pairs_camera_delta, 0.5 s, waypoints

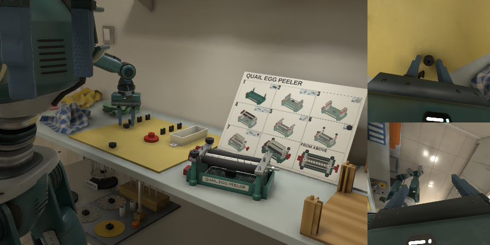R -125 -48 359, -4 96 28, -16 27 -95, 110. L -230 0 1449, -4 95 30, -100 -4 -3, 39. Base. Camera 1304, 4 -96 -28

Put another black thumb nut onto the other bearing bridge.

L: position x=+0 y=+0 z=+0 grip=-39 | base forward=+0 left=+0 turn_left=+0.0
